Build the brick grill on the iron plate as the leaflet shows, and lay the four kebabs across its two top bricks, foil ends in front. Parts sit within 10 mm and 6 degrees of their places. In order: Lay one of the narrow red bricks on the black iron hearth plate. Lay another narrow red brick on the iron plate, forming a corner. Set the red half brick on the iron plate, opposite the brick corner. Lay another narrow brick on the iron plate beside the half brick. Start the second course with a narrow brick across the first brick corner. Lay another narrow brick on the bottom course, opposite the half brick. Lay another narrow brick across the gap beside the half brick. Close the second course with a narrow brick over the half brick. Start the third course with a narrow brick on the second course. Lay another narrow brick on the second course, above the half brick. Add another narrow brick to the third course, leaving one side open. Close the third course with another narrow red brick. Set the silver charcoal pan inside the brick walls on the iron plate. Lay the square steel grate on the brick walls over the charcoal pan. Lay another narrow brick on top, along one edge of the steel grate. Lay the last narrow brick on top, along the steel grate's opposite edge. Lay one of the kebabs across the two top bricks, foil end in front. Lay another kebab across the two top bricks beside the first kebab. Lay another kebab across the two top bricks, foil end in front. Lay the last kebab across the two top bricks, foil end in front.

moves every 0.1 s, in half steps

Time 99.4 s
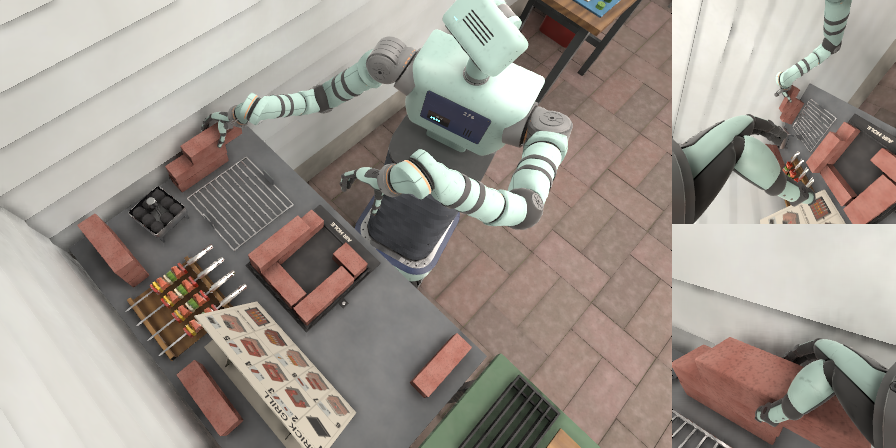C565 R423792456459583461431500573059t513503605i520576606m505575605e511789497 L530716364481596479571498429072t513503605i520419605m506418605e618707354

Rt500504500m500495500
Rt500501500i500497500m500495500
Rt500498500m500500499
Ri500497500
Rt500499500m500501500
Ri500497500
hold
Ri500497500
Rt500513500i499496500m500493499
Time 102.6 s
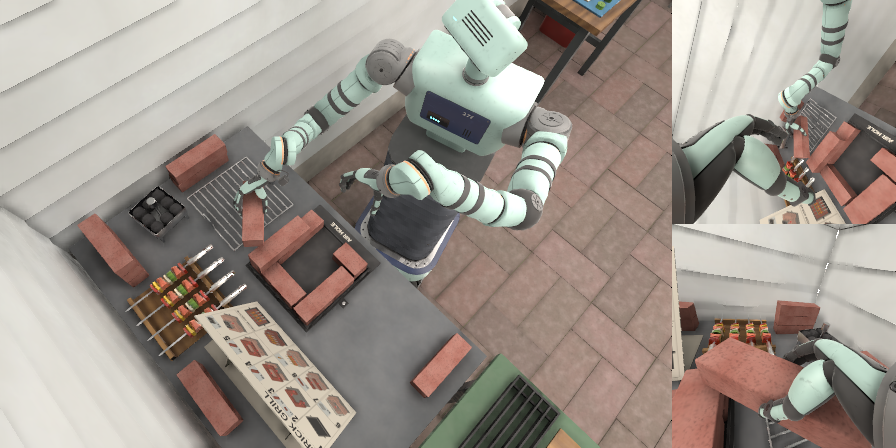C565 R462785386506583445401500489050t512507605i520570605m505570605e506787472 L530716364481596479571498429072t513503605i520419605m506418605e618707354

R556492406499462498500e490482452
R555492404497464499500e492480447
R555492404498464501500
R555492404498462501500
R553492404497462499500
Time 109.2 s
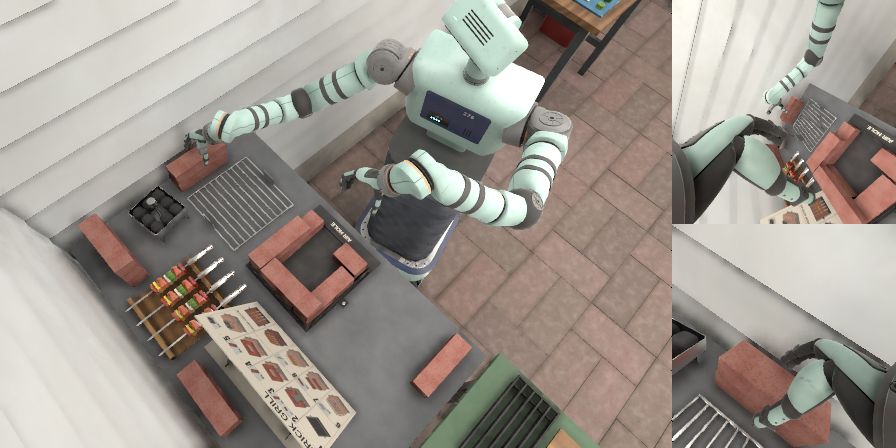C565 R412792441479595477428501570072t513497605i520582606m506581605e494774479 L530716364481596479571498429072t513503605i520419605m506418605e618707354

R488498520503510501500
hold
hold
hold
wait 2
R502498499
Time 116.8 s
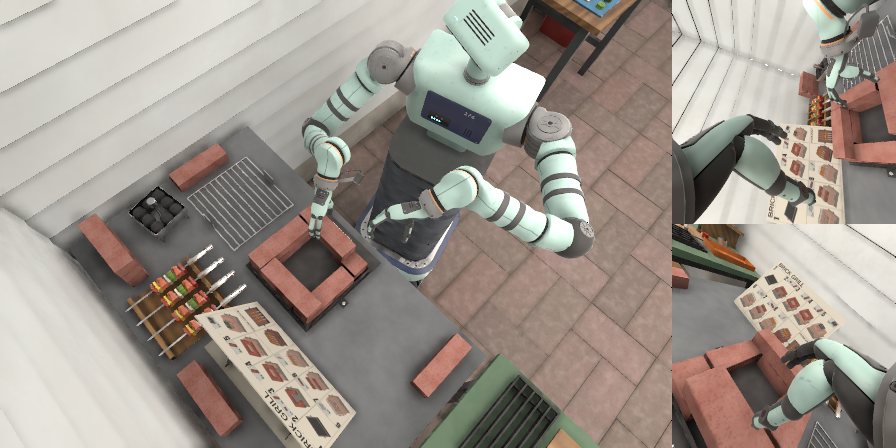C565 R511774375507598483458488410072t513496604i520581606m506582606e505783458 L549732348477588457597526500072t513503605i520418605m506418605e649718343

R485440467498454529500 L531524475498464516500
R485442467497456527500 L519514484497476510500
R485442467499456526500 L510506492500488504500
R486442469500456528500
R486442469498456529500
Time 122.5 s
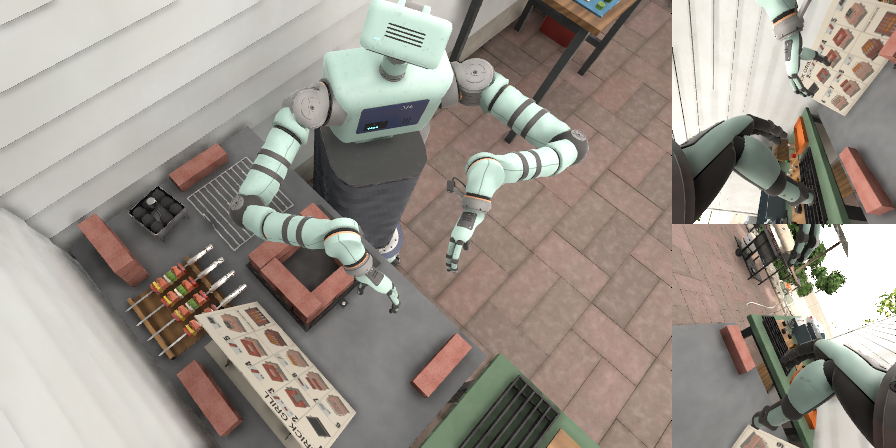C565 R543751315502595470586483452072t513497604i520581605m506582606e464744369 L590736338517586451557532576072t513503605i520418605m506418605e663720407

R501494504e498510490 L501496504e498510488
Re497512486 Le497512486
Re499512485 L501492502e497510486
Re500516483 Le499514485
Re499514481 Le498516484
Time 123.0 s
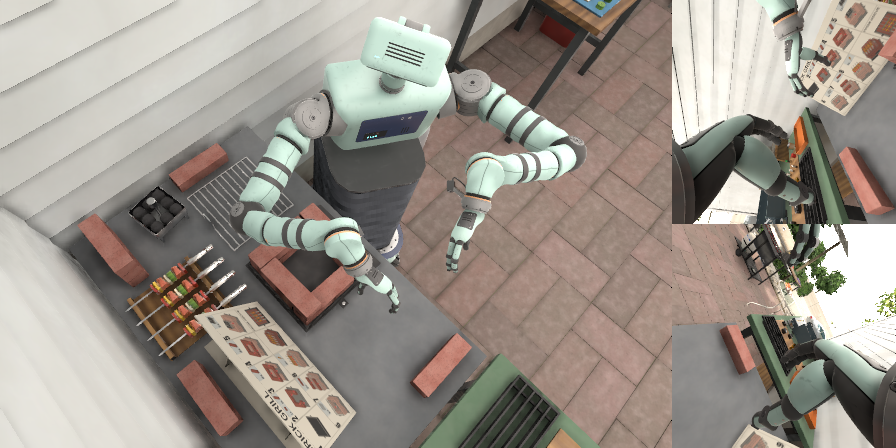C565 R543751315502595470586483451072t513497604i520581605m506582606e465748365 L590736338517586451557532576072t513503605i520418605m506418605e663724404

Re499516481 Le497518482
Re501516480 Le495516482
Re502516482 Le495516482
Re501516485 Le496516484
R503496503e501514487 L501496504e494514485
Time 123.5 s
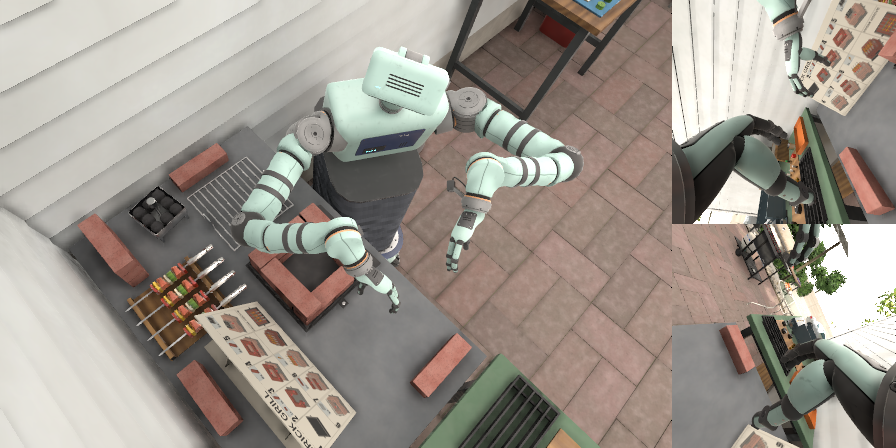C565 R543751315502595470586483452072t513497604i520581605m506582606e465752360 L590735338517586451557532576072t513503605i520418605m506418605e663729400

Re500512489 L503498503e495514487
R501498504e499510492 L503500501e496510489
R501500502e500510496 Le497506493
R501498502
hold
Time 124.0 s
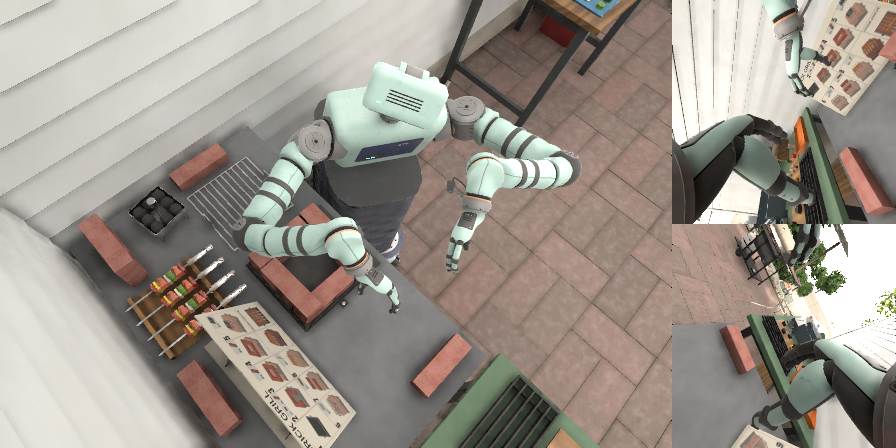C565 R543751315502595470586483452072t513497604i520581605m506582606e466754358 L590735338517586451557532576072t513503605i520418605m506418605e663731398

hold
hold
R503500501
R494500502501502497500
R470498499503510490500
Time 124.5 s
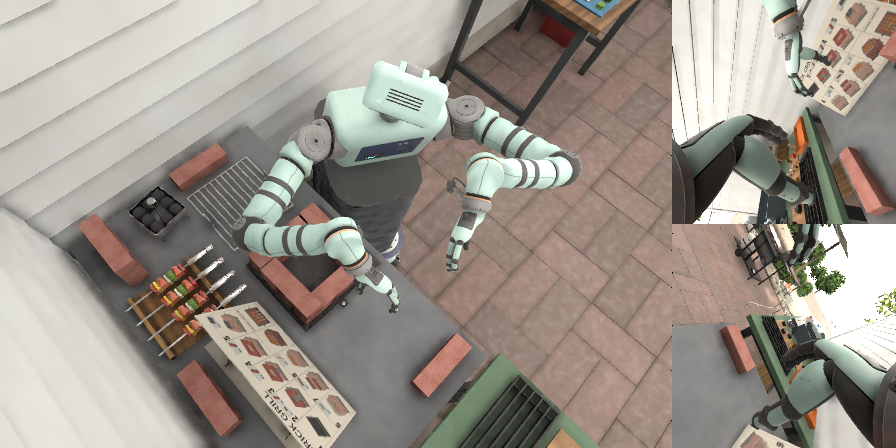C565 R542751315503595470585483451072t513497604i520581605m506582606e465754358 L590736338517586451557532576072t513503605i520418605m506418605e663731398

R440494495504520481500
R415494492505526474500
R400494491506532470500
R393494490507534469500e422520571
R393494490507534469500e435522570
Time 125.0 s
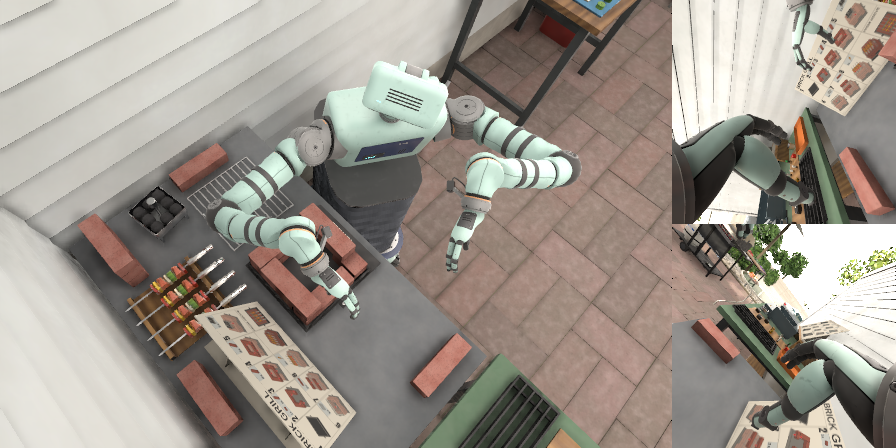C565 R519750313519594473564467430072t513497604i520581605m506582606e446758373 L590736338517586451557532576072t513503605i520418605m506418605e663731398

R395496489507534467500e444522571
R395494489507534467500e453524567
R393496490507536469500e465532559
R393496490507536469500e476540548
R393496490507536469500e484542541
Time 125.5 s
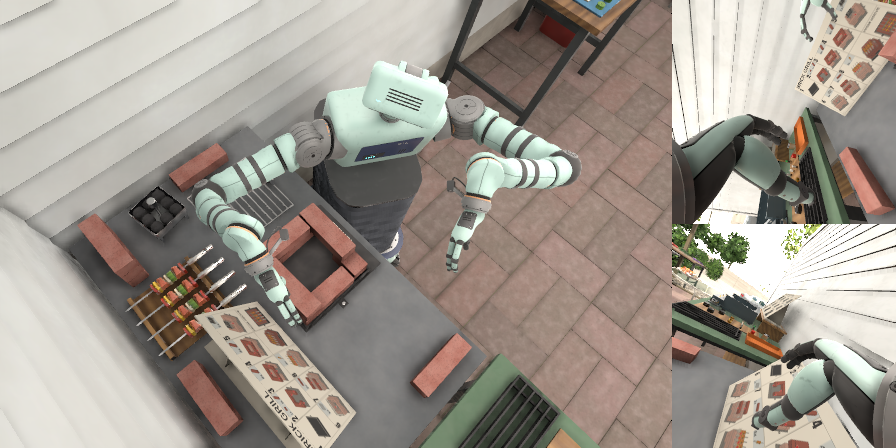C565 R490748309539587469526458413072t513497604i520581605m506582606e434765390 L590736338517586451557532576072t513503605i520418605m506418605e663731398

R393498490507536469500e488538535
R393496490507534467500e492534529
R394498492509534467500e494528524
R394498492509536469500e496520519
R394498492507536469500
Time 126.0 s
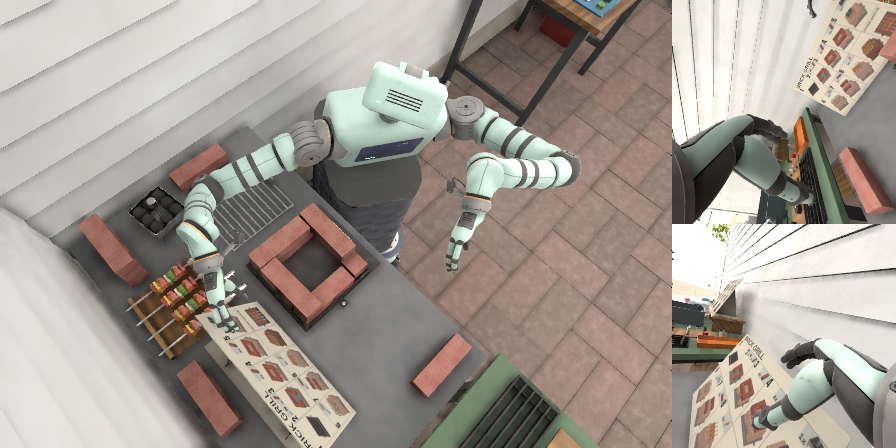C565 R461748305553575461483464408072t513497604i520581605m506582606e431773398 L590736338517586451557532576072t513503605i520418605m506418605e663731398

R396498491507536467500
R395498489507536467500
R393498490507536467500
R396506491509536467500
R403526493507534469500
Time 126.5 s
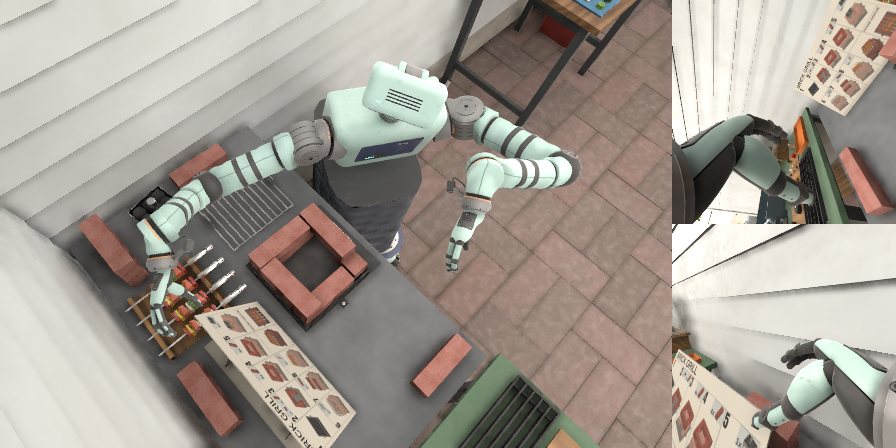C565 R431747302559560447445481418072t513497604i520581605m506582606e430772401 L590736338517586451557532576072t513503605i520418605m506418605e663731398

R416548494507530474500
R440574495505522481500e513544499
R461594498502514489500
R473602497502510493500
R478602500502508493500
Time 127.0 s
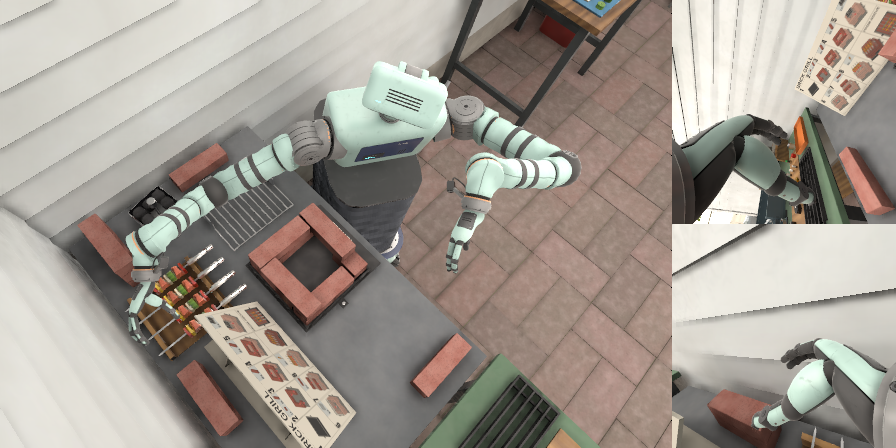C565 R415768300558553438429494429072t513497604i520581605m506582606e433784402 L590736338517586451557532576072t513503605i520418605m506418605e663731398

R481602501502508493500
R482598498502508495500
R491584493502506495500
R503562486502504495500
R517536478
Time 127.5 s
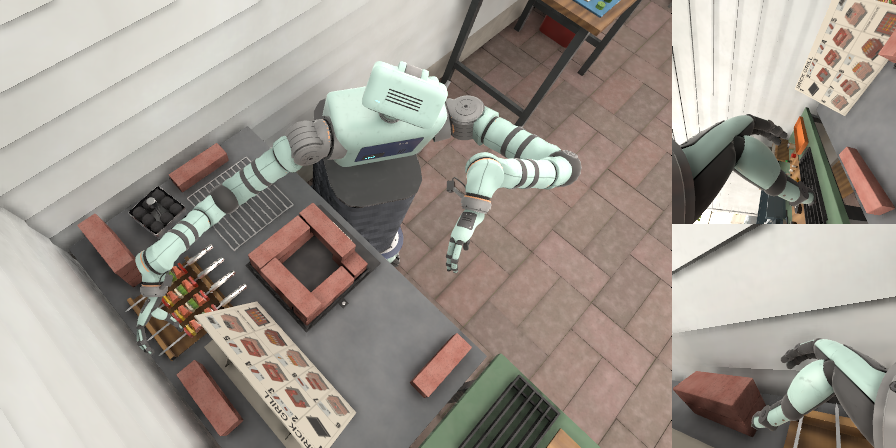C565 R412793298558550435425500434072t513497604i520581605m506582606e439795403 L590736338517586451557532576072t513503605i520418605m506418605e663731398

R523514476
R516502487
hold
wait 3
R501494502
hold
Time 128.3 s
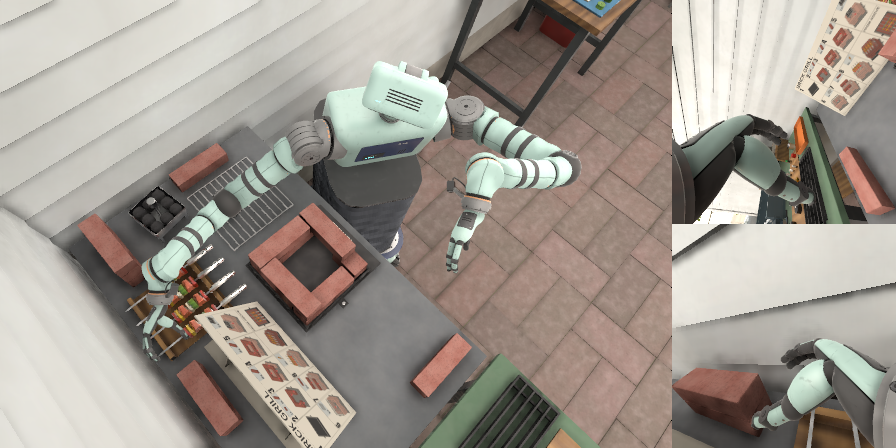C565 R415795294557550435425500434072t513497604i520581605m506582606e440796401 L590736338517586451557532576072t513503605i520418605m506418605e663731398

hold
R519508482498502501500
R537522462
R546528452
R546530452t499504500i500496500m500498499
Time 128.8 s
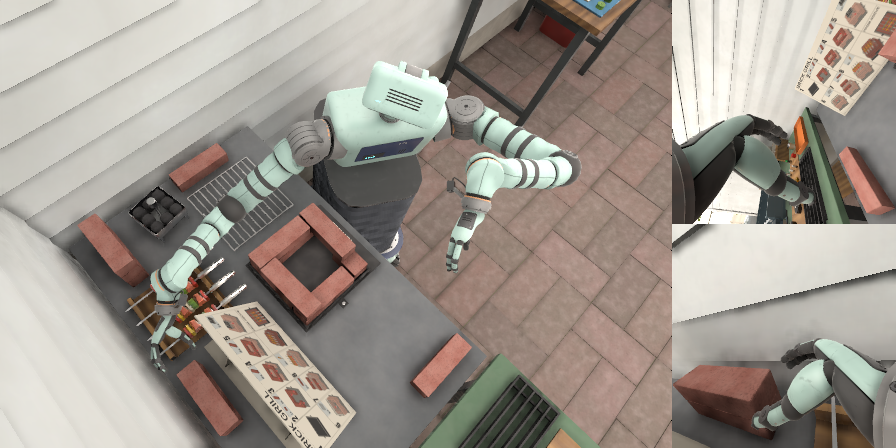C565 R421800287557550435425500434072t513497604i520581605m506582606e444798396 L590736338517586451557532576072t513503605i520418605m506418605e663731398

R539524457t499509500i500490500m500492499
R533518468t499513500i500486500m500488500
R519508484t500512500i500487500m500488500
Rt500503500i500499500m500495500
Rt501510500i499495500
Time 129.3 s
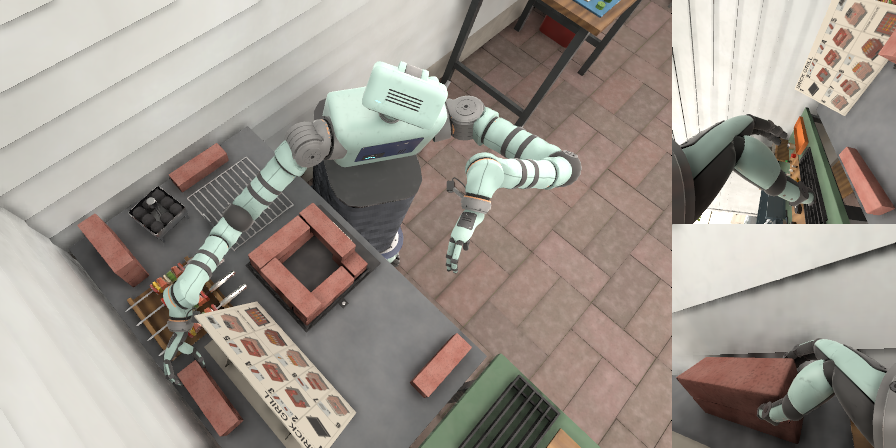C565 R427805279557550434424500434054t513505604i520572605m506572605e449799390 L590736338517586451557532576072t513503605i520418605m506418605e663731398

Rt502525497i499488499m499492498
Rt503539491i499481498m499485497
Ri499481498m499484497
Rt503539489i498477496m499481495
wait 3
R488498513500498500500e501502502
R474496527500496500500
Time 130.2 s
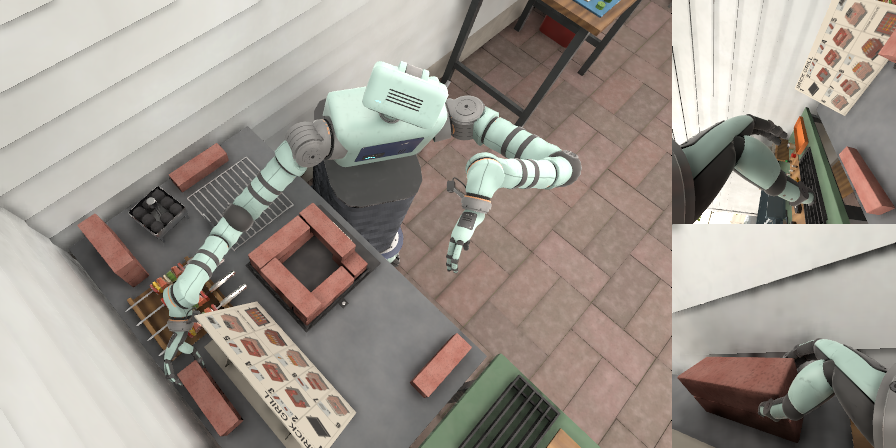C565 R427805280557550435425500434050t513508605i520571605m505571605e449799390 L590736338517586451557532576072t513503605i520418605m506418605e663731398

R464496535500496500500
R461496539500496500500
R461496539500494500500
R465496537500494500500
R468496534500496500500
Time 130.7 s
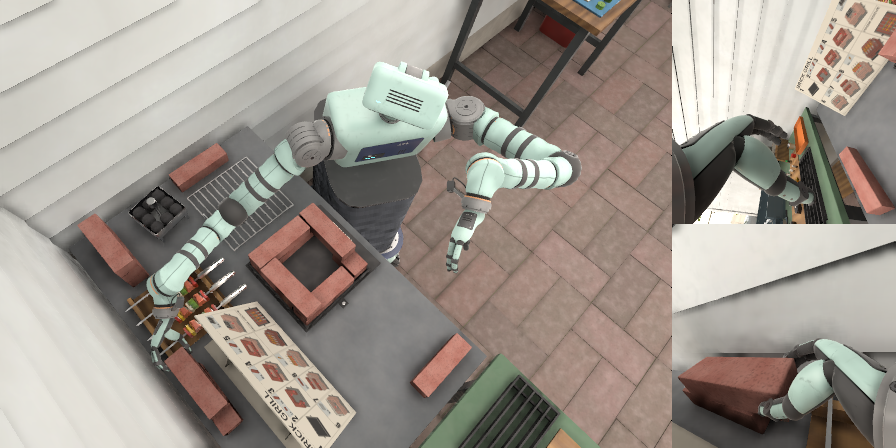C565 R417805289561549438429500430050t513508605i520571605m505571605e444797395 L590736338517586451557532576072t513503605i520418605m506418605e663731398

R470494529501496502500t501530494i499483498m500486497
R482494520t500510499i500494500m500495499
Rt500499500i500501500m500501500
R500492504t500499500i500501500
Rt500499500i500502500m500502500
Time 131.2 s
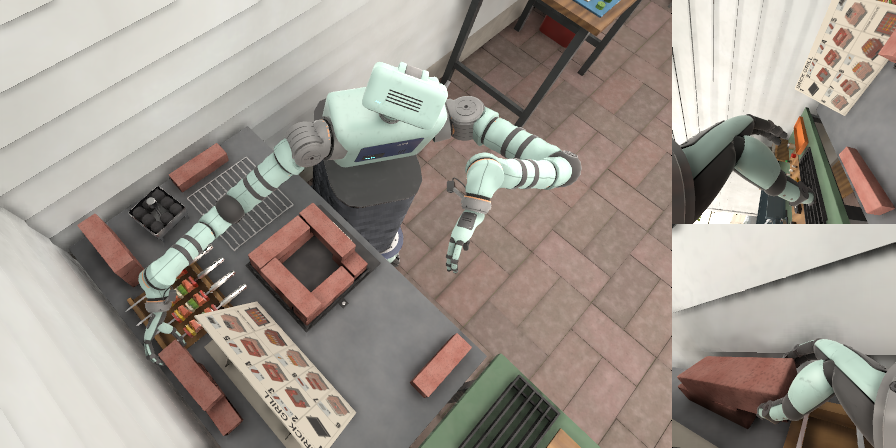C565 R413805292561550439430500429055t513505605i520573605m505573605e443796396 L590736338517586451557532576072t513503605i520418605m506418605e663731398

R501490504t500499500i500502500m500502500
R503490501t500495499i500506500m500506500
R512488493507500508500t500489499i500510500m500511500
R521486483517500515500t500491500m500509500
R529486476520500518500t500495500i500504500m500504500
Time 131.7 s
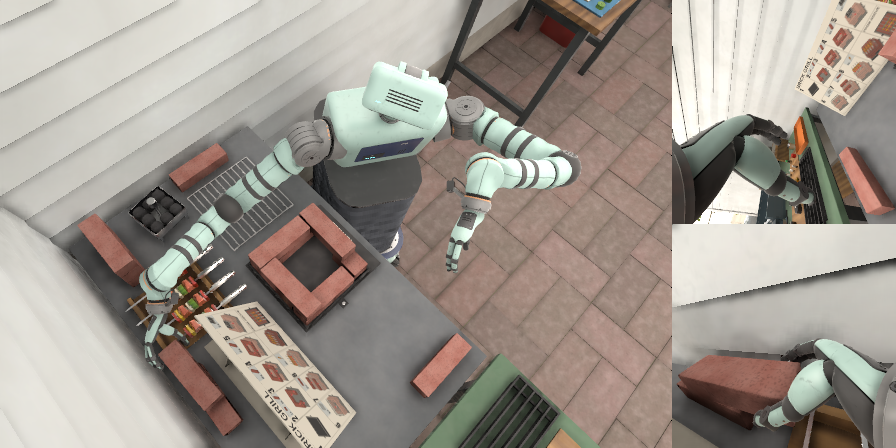C565 R415803290558557442430500429073t513497604i520582605m505582605e442794395 L590736338517586451557532576072t513503605i520418605m506418605e663731398

R532490471518500519500i500499500m500499500
R536494467511500513500t500501500
R538498466t500501500
R535502469
R529502476
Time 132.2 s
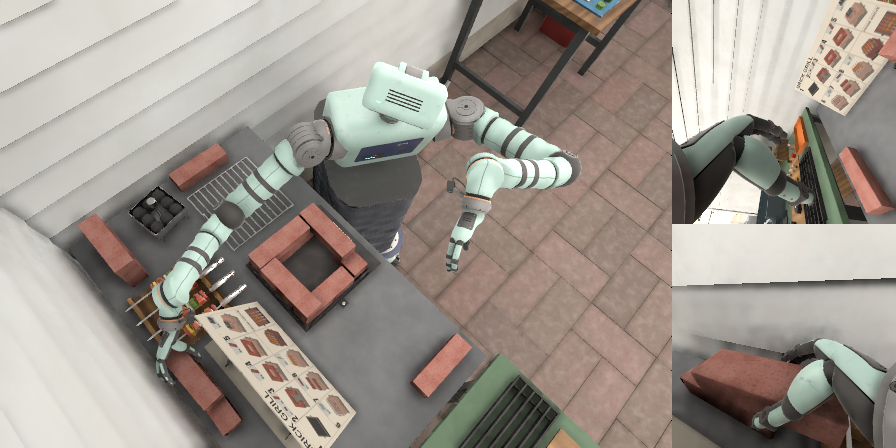C565 R424803281553567448430500429072t513497604i520581605m505582605e444791388 L590736338517586451557532576072t513503605i520418605m506418605e663731398

R516498487
hold
R503496503
hold
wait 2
R504494500t500507500i500494500m500494500
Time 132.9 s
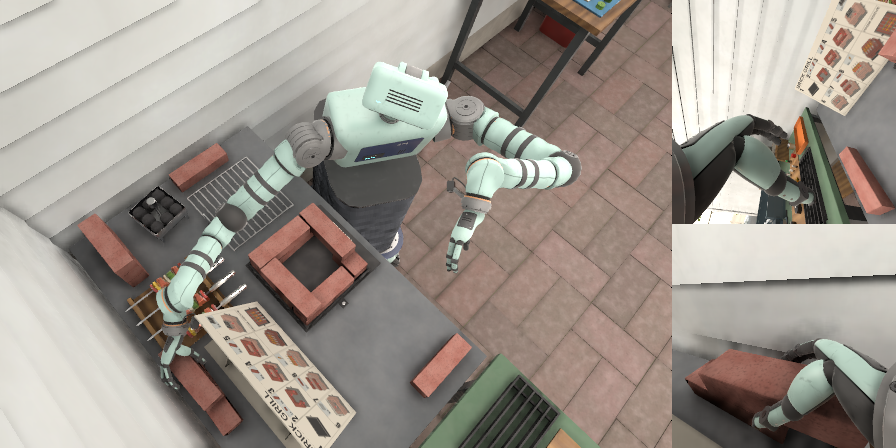C565 R426804279553567448430500429072t513497604i520581605m505582605e445791386 L590736338517586451557532576072t513503605i520418605m506418605e663731398

R506492500500502500500t500506500i500495500m500495500
Rt500506500i500495500m500495500
Rt500505500i500495500m500495500
Rt500505500i500495500m500495500
Rt500505500i500495500m500495500
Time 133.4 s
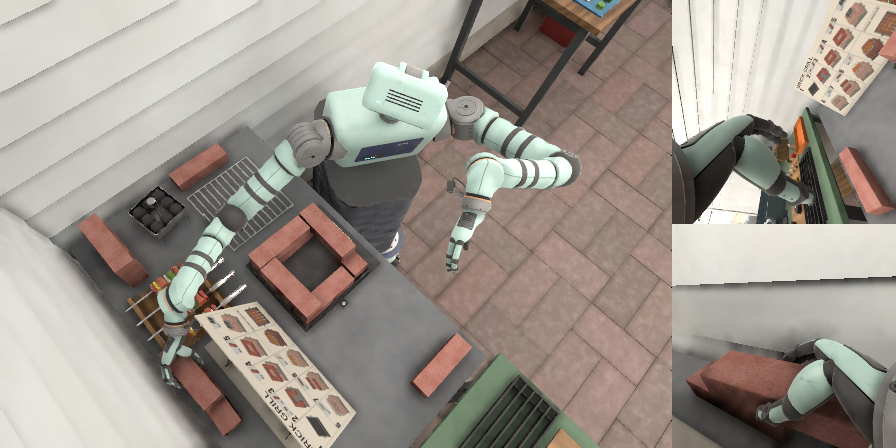C565 R427803279552567448429500429056t513505604i520573605m505574605e446791386 L590736338517586451557532576072t513503605i520418605m506418605e663731398

Rt500501500i500495500m500495500
Rt500501500i500499500m500499500
Rt501516499i499493500m500494499
Rt502531495i499486499m500487498
Rt503540490i498481498m500482496
Ri499481497
Rt503540489i498479497m499480495
Rt503539489
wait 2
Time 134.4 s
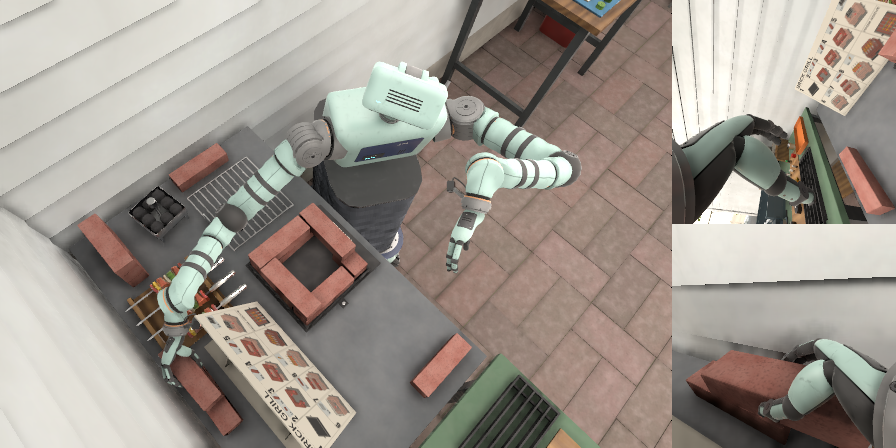C565 R427803279552567448429500429050t513508605i519571605m505571605e446791386 L590736338517586451557532576072t513503605i520418605m506418605e663731398

R491488514
R477480528
R463476544499498498500
R462474558497496499500
R475464570
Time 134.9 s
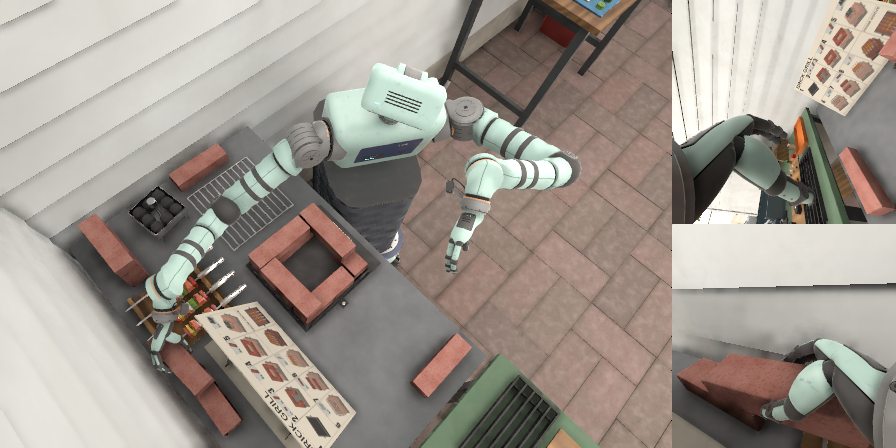C565 R419801288554567448430500428050t509508604i519571605m504572605e441791393 L590736337517586451557532576072t513503605i520418605m506418605e663731398

R495462575
R504464576e481514561
R505466575500502500500t508539489
R505468575
R505470575
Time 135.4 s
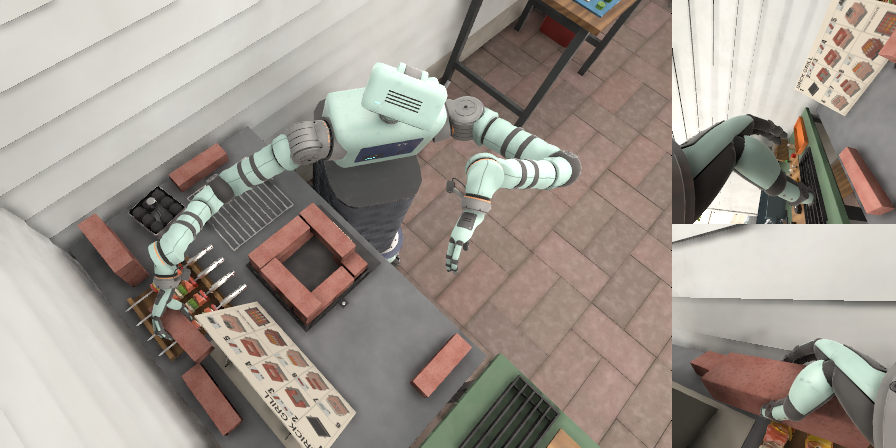C565 R419794308552567448429500429050t510508604i519571605m504571605e435794412 L590736337517586451557532576072t513503605i520418605m506418605e663731398

R506472577
R508474576
R508478576
R508480576t508539489
R508480576e507510557
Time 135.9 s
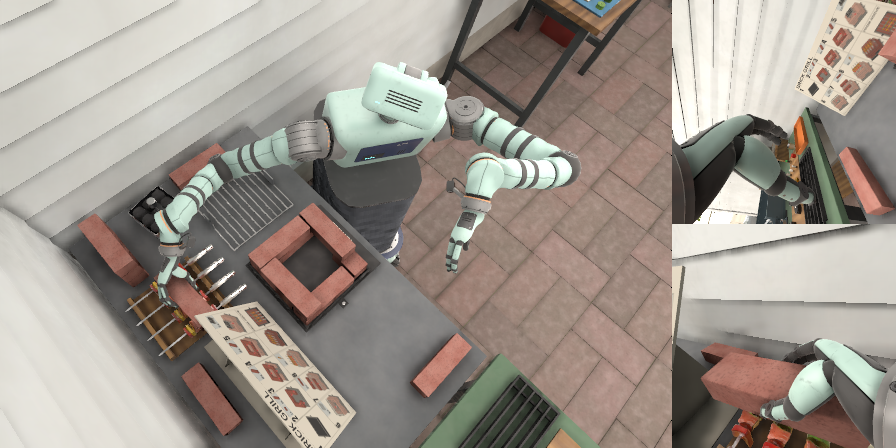C565 R420790329552567448429500429050t511508605i519571605m504571605e433795430 L590736338517586451557532576072t513503605i520418605m506418605e663731398

R508480576e509510557
R506480566499498498500e507502551
R505484552e504500539
R503486531e502498521
R502492512e500500506 L503498503
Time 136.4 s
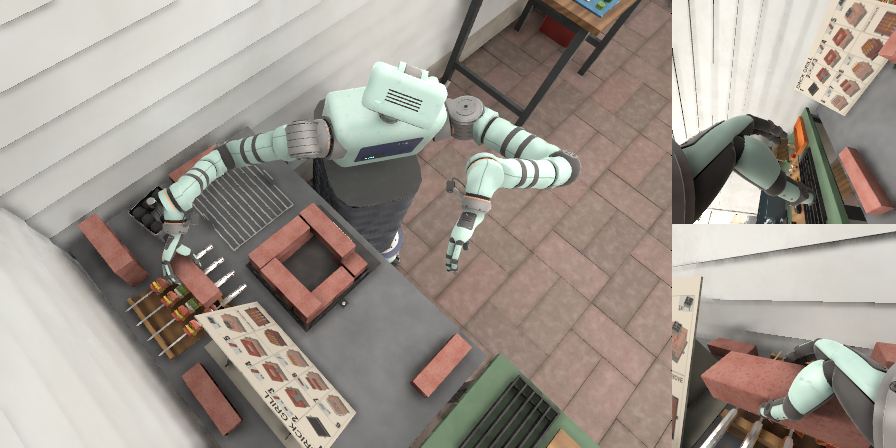C565 R421788342553567448430500429050t512508605i519571605m504571605e435797442 L590736338517586451557532576072t513503605i520418605m506418605e663731398

Re499498498
hold
R507488506500498500500
R522476513500490500500
R543460522498480501500
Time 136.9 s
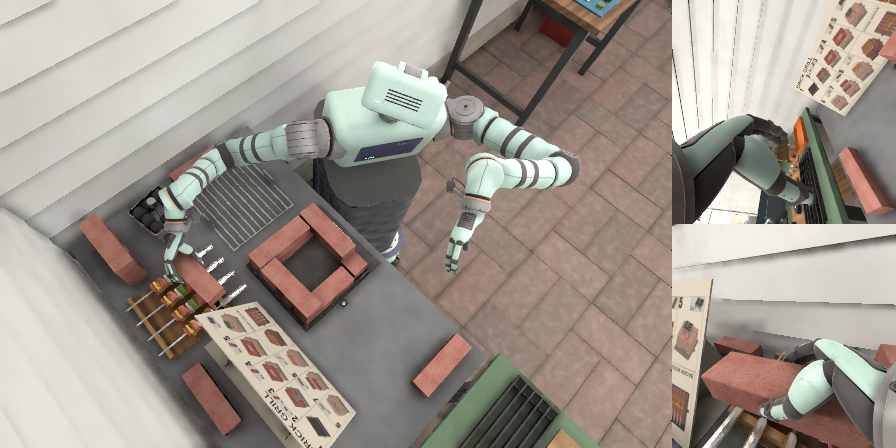C565 R424786343556567451434500425050t512508605i519571605m504571605e434796443 L590736338517586451557532576072t513503605i520418605m506418605e663731398

R564446531498472501500
R577436539500464500500
R584432538500460500500
R585432531499460498500e481466496
R589434519499460498500e481470477
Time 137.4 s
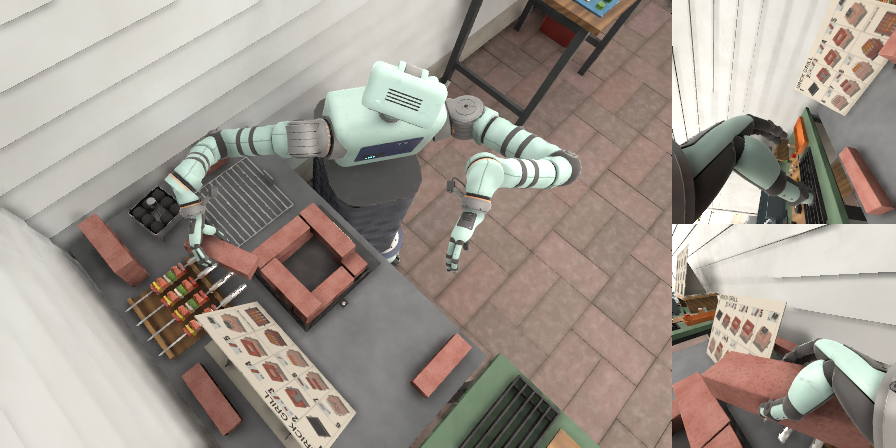C565 R446771352569567472463500407050t512508605i519571605m504571605e430786446 L590736338517586451557532576072t513503605i520418605m506418605e663731398

R593438507499460498500e477462464
R597440495499460498500
R599444485499460498500
R602454480499460498500
R603466479499460498500
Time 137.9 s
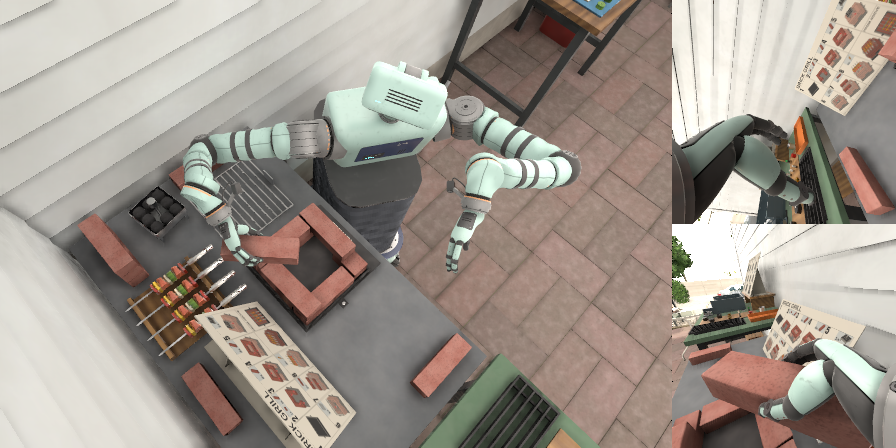C565 R473759349575566500500500400050t512508605i519571605m504571605e424775433 L590736338517586451557532576072t513503605i520418605m506418605e663731398

R605490483499458498500
R604512486497458499500e505494429
R601532489497458499500e509504434
R596546493500460500500
R593554496500460500500
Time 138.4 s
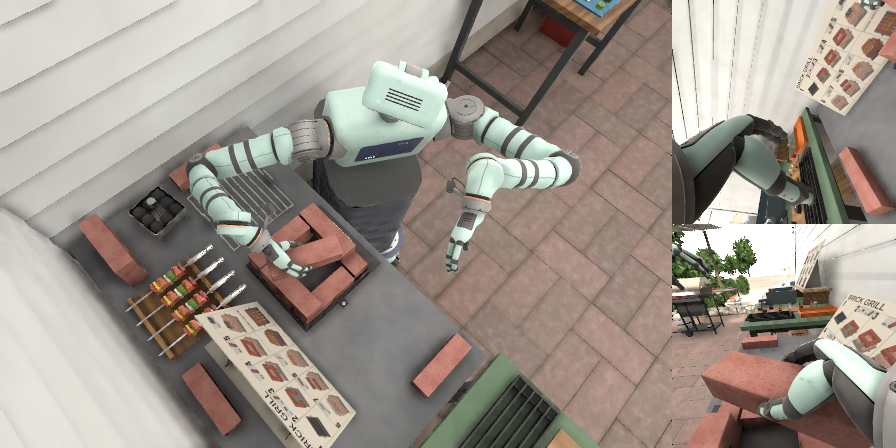C565 R501769347569566529539500408050t512508605i519571605m504571605e425771414 L590736338517586451557532576072t513503605i520418605m506418605e663731398

R593554496499460498500
R592554494499462498500
R588550496497464499500e539528418
R571538496498470501500
R551524498500480500500
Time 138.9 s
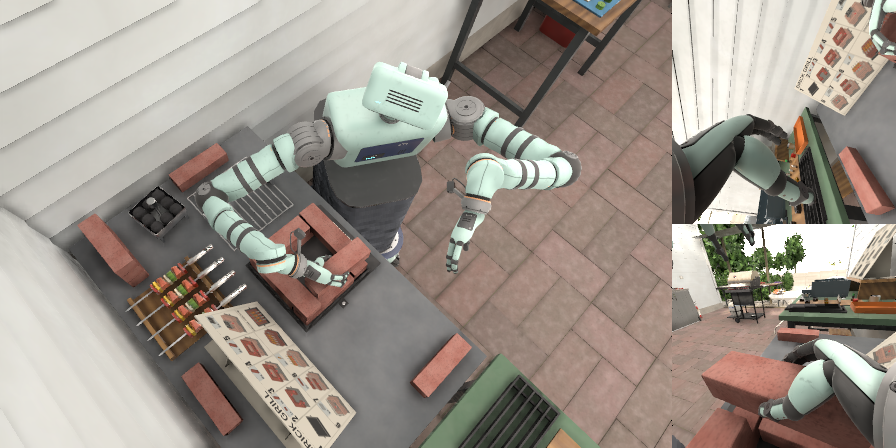C565 R523783346556566550567500426050t512508605i519571605m504571605e434775394 L590736337517586451557532576072t513503605i520418605m506418605e663731398

R526508501499490498500
R509496501
R503492501498500501500
R501492502
R501496502
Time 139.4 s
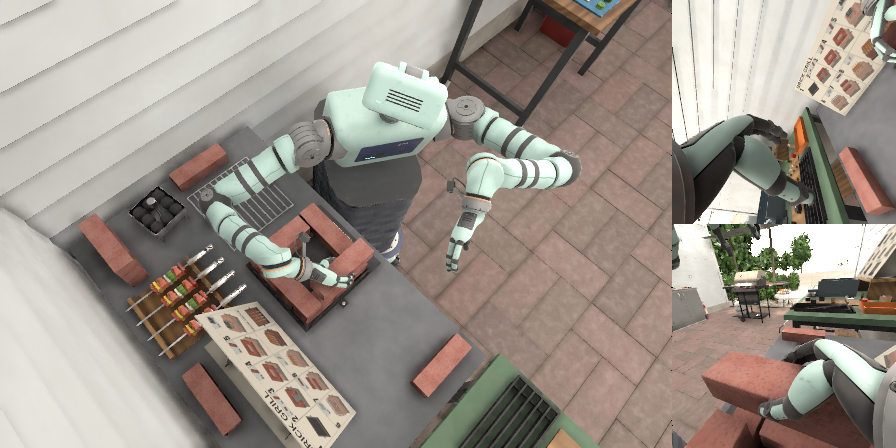C565 R525785346554566551569500428050t512508605i519571605m504571605e436777391 L590736338517586451557532576072t513503605i520418605m506418605e663731398

R503522501
R503548501500498500500
R501558502
R500554500
R497536499
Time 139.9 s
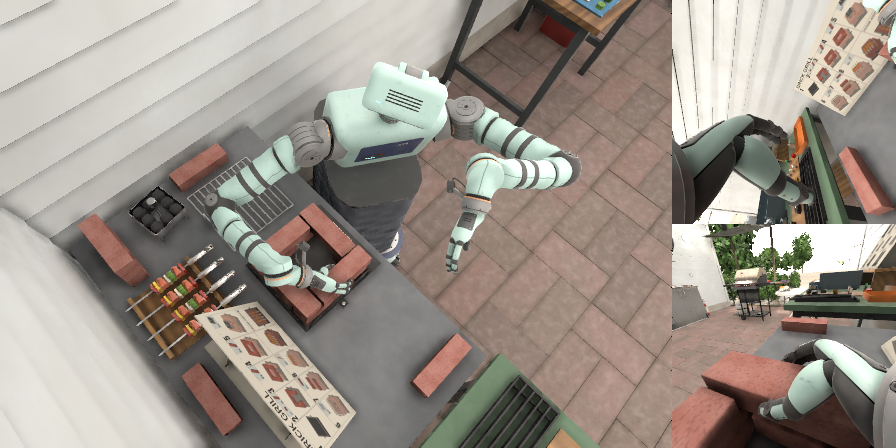C565 R525799346554566552570500428050t512508605i519571605m504571605e438785393 L590736338517586451557532576072t513503605i520418605m506418605e663731398

R496520500
R496506501
Rt505540488
R501496502
hold
R503498501t502531494i500484498m500485497
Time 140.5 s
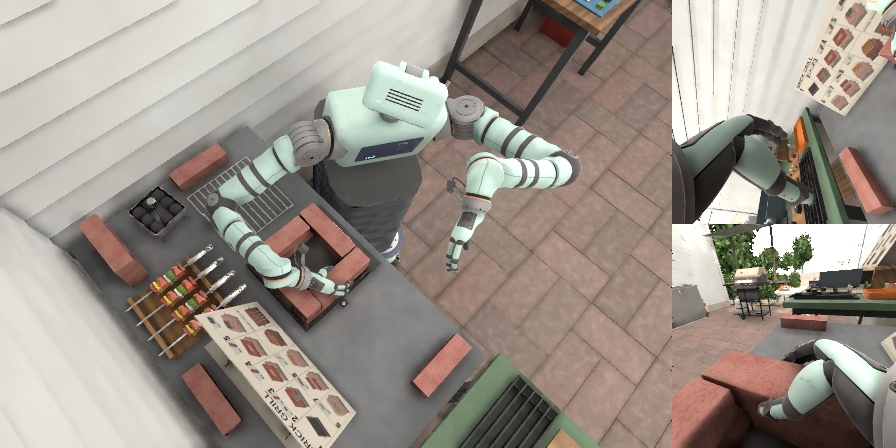C565 R524801346554566552570499428050t513507605i519571606m505571605e438786394 L590736338517586451557532576072t513503605i520418605m506418605e663731398

Rt501511500i500495500m500495500
R503496501t500499500i500501500m500501500
R501494502t500499500i499502500m500501500
Rt500499500i499502500m500502500
R501492504t500499500i500502500m500502500
R503484503t500495499i500505500m500506500
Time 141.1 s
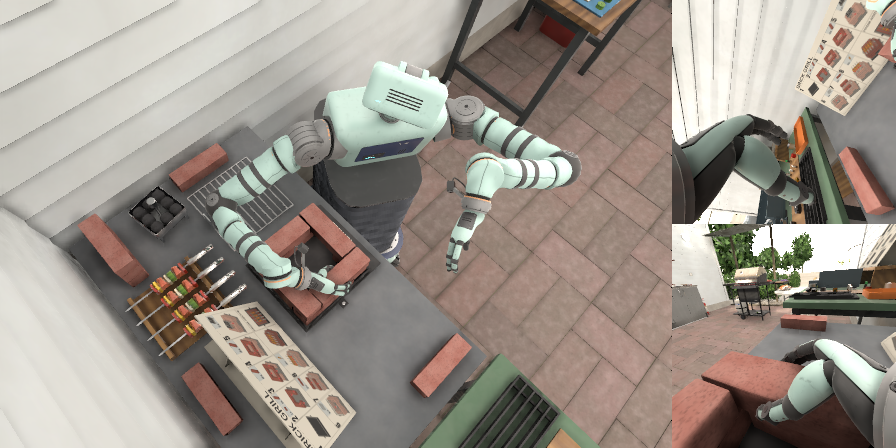C565 R524801345554566552569500428056t513504605i519573606m505573606e438786394 L590736338517586451557532576072t513503605i520418605m506418605e663731398

R503464501t500490499i501511500m500511500
R498444501501500502500t500492500m500509500
R482434505500504504500t500495500i501505500m500504500
R462436508499508509500i500499499
R433456511501516515500t500501500i500498500e462444545
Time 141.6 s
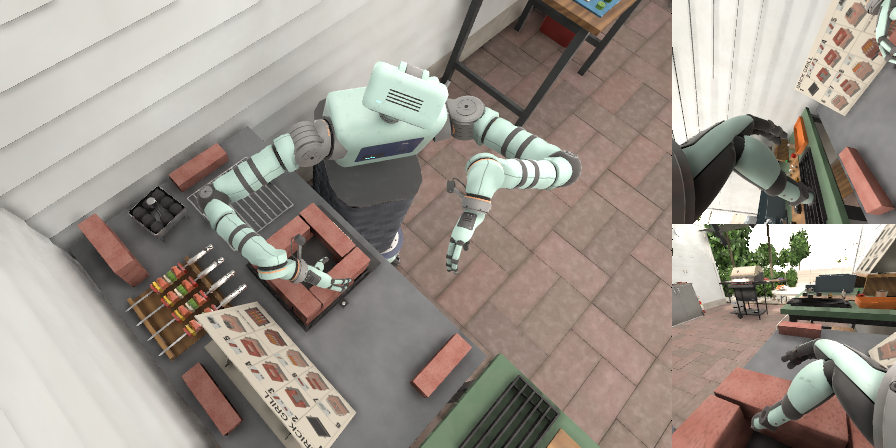C565 R520787346553568550567502426074t513496604i520583606m505583606e434775394 L590736338517586451557532576072t513503605i520418605m506418605e663731398

R409478514502522521500e459450567
R400488517500524523500m501499500e466460573
R397490516501524525500e472474573
R394492515501526525500
R394492515501526525500
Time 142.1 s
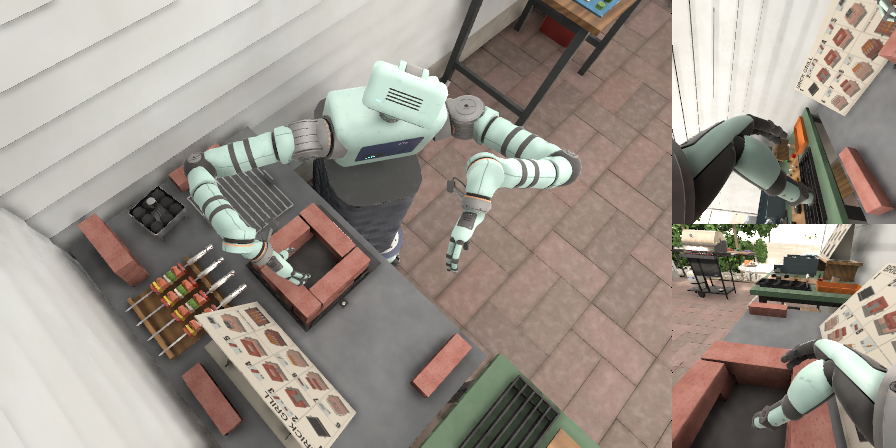C565 R492784349548579538546514412072t513497604i520582606m506582606e425766414 L590736338517586451557532576072t513503605i520418605m506418605e663731398

R394490515501524525500
R394490515499524526500
R394492515500526528500
R394492515502526527500
R394490515501526525500
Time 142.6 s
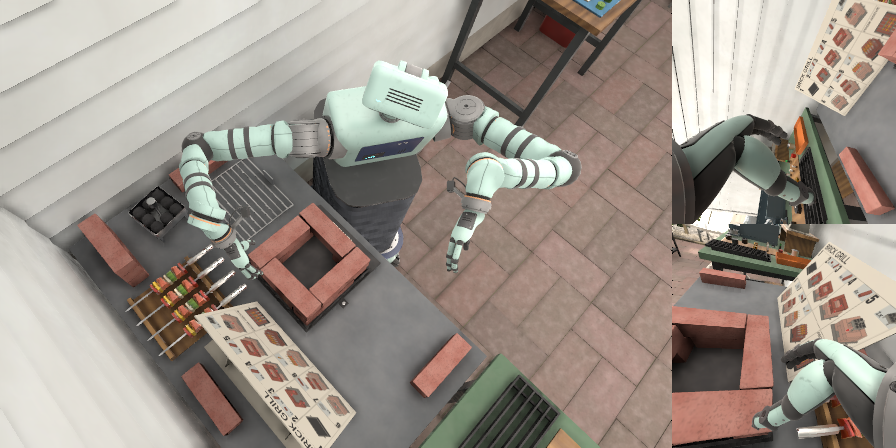C565 R463782352537589528519522404072t513497604i520582606m506582606e422763428 L590736338517586451557532576072t513503605i520418605m506418605e663731398

R392492516501526525500e499496530
R392492516501526525500e499500530
R392492516502526527500e500498523
R394492515502526527500
R395492517499526526500
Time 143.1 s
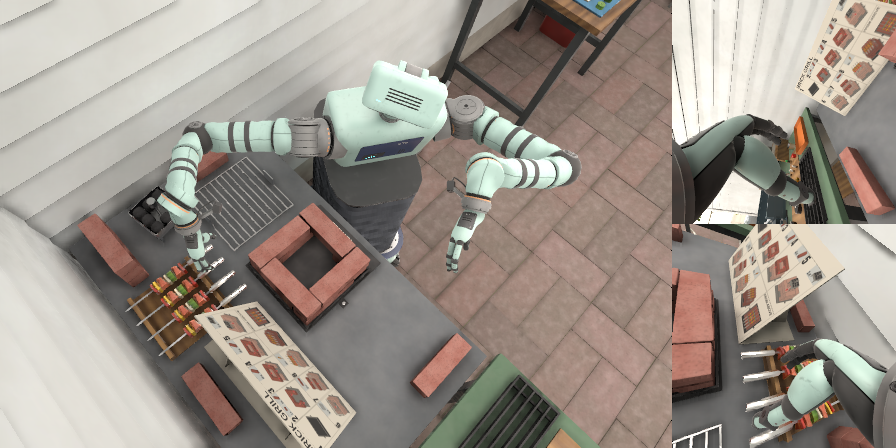C565 R433781354522595521490524403072t513497604i520582606m506582606e422762435 L590736338517586451557532576072t513503605i520418605m506418605e663731398

R395492517499526526500
R392492516502526527500
R392494516502526527500
R394494515502526527500e500508496
R395492517500526528500e499510487
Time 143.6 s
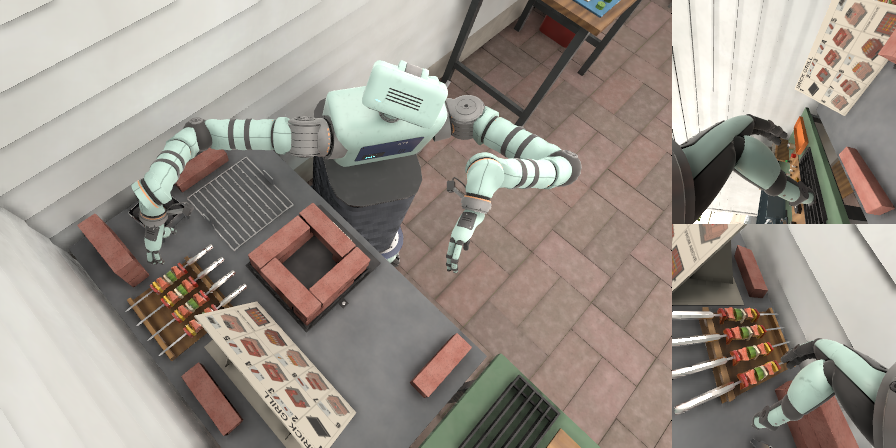C565 R403779358504598519462519409072t513497604i520582606m506582606e422761436 L590736338517586451557532576072t513503605i520418605m506418605e663731398

R395492517499528526500
R392496516499528526500
R394498515502526527500
R397502516502526527500
R401506517501526525500
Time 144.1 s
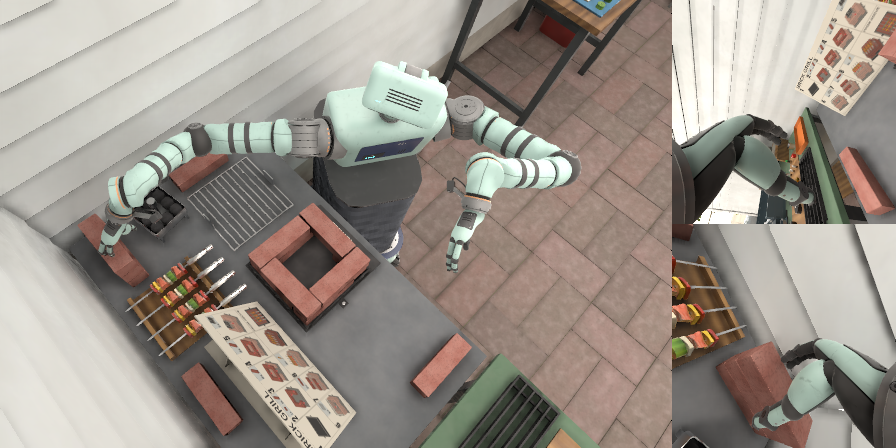C565 R374778360486597520438507422072t513497604i520582606m506582606e422762432 L590736338517586451557532576072t513503605i520418605m506418605e663731398

R420508516502520521500
R446508510500512517500
R473506508500506511500
R492502507
R500498504
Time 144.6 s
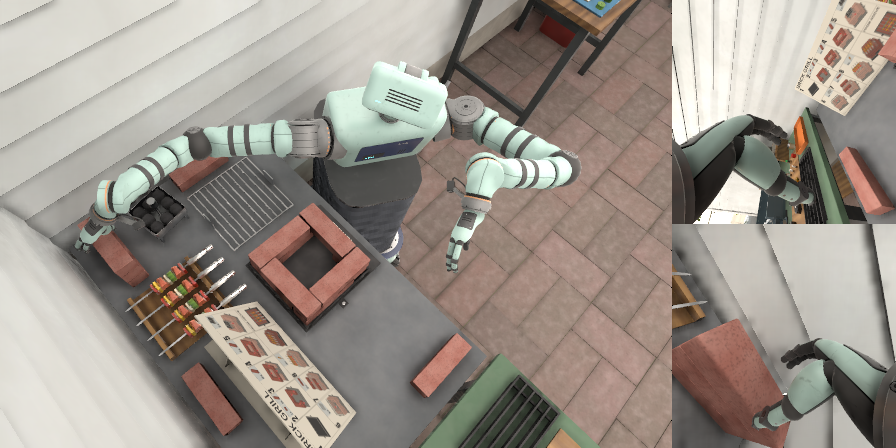C565 R361780362477595522430500429072t513497604i520582606m506582606e422762430 L590736338517586451557532576072t513503605i520418605m506418605e663731398

hold
R501502504500502500500
R503524503499504498500
R504546505t500503500i500498500m500498500
R504550505499502498500t500509500i500493500m500492500
